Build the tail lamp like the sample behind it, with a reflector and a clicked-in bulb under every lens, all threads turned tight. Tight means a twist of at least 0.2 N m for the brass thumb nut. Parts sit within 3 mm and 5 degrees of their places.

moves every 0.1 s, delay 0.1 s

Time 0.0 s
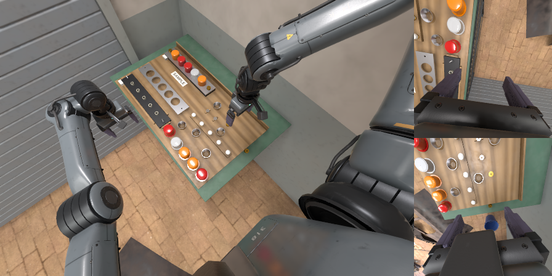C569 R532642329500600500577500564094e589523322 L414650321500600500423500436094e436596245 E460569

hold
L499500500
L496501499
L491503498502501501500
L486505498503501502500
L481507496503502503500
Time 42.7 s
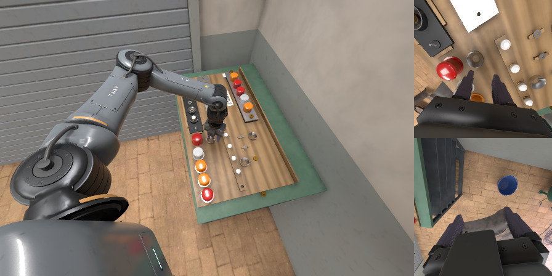C561 R589643192500600500557500418094e578525137 L511683349500600500589500455042e447579350 E555561

L530500458e535506493
L530500458e536507491
L531501458e536507489
L530502460e536506487
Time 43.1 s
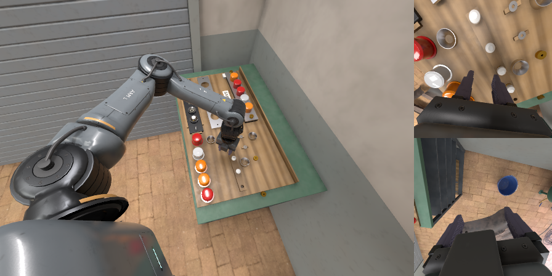C561 R589643192500600500557500418094e578525137 L525683330500600500589500455042e462581347 E555561

L527505463
L523509468
L516512477
L510513485
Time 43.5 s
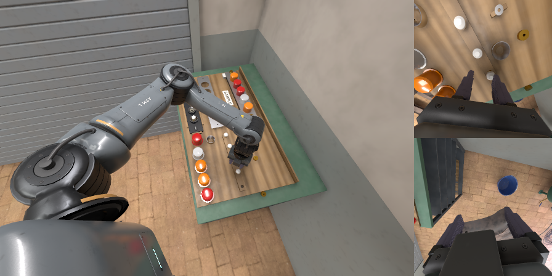C561 R589643192500600500557500418094e578525137 L537685313500600500589500455042e477584341 E555561

L505511493
L502508498
L501504500
L500501500500499500500
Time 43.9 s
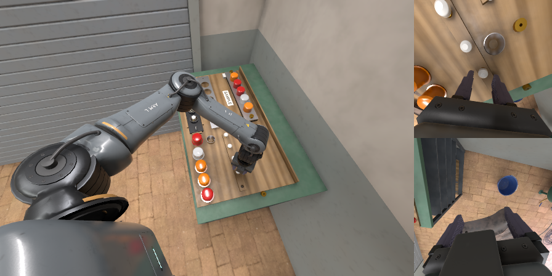C561 R589643192500600500557500418094e578525136 L540690309500600500589500455042e481588338 E555561

hold
hold
hold
L500510500
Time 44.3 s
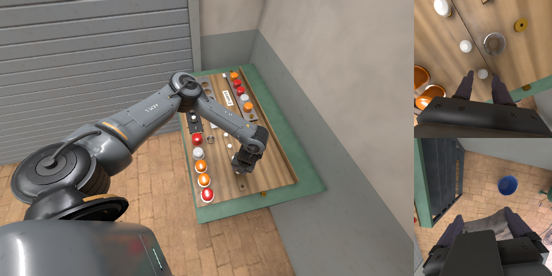C561 R589643192500600500557500418094e578525136 L540690309500600500590500456042e481588338 E555561

L500518500
L500518499
L501512500
L500507500
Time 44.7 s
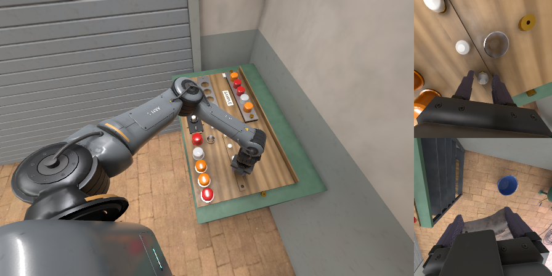C561 R589643192500600500557500418094e578525136 L540697309500600500590500456042e482591336 E555561

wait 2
L500499500500500500460
L500500500500500500460
L500500500500500500460
hold
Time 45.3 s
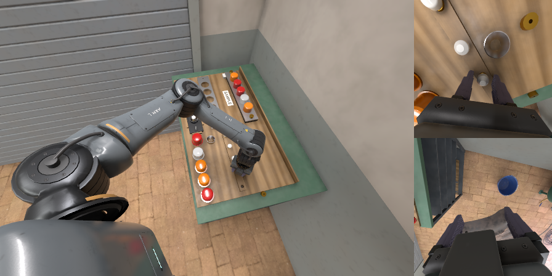C561 R589643192500600500557500418094e578525136 L540698309500600500590500456042e482592336 E555561

L500500500500500500471
hold
hold
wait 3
L500490500
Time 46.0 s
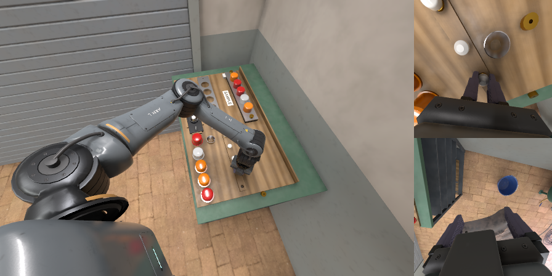C561 R589643192500600500557500418094e578525136 L540698309500600500590500456022e482592336 E555561

L499478501
L495469509
L489467517
L481474530e475480517
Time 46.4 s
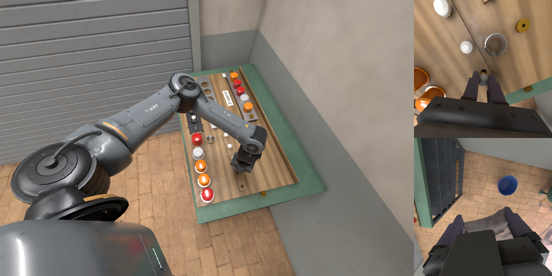C561 R589643192500600500557500418094e578525136 L539690310500600500590500456022e480588339 E555561

L474485540e467482518
L471493544
L471497545
L471500544500501500500
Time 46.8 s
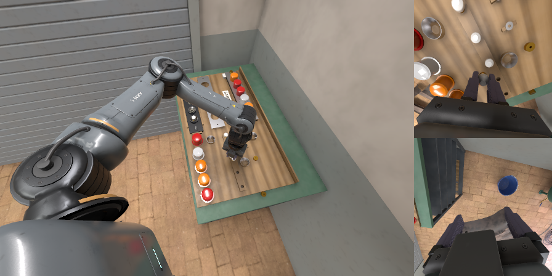C561 R589643192500600500557500418094e578525136 L528682327500600500590500456022e466580346 E555561

L471501545
L470500545
L471500545
L471500545
